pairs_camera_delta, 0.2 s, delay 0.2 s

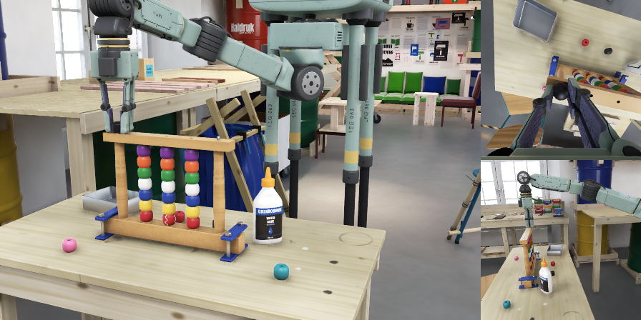R -254 -77 1070, 0 97 23, 99 4 -15, 24. Camera 414, 0 -97 -23

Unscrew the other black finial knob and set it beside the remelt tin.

position x=+0 y=+0 z=+0 rotation rx=+0.0 ry=-18.2 rz=-4.5 grip=-23
